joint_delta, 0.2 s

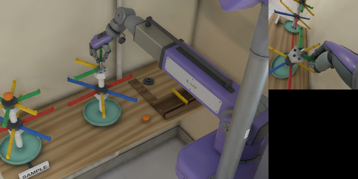R joints -6 96 136 26 -74 -55, 707 152 278, 1 -7 -100, 53 85 -6, 7, tips 14 36 122, 23 57 122, 7 58 123, -8 29 64, -17 31 56. Torso joints 660. Base. Camera -457 808 1297, 61 -44 -66, -56 -83 3

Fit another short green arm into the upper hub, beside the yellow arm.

R502499508517483462493t503522490i499491497m499486493r500500499l501500501 B500500500
